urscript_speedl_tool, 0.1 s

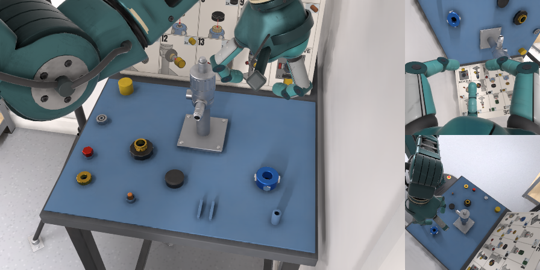R 84 412 495, -3 95 30, -67 -24 70, 54, tips 0 -35 141, 30 18 140, -31 18 141. Base. Camera 613, 0 74 67, 100 1 0

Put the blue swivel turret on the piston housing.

speedl(in_tool([0.067, -0.108, 0.045, 0.19, 0.31, -1.17]), a=5)
rq_move(161)
set_thumb([0.000, 0.000, 0.000])
set_index([0.000, 0.000, 0.000])
set_middle([0.000, 0.000, 0.000])
set_base([0.000, 0.000, 0.00])
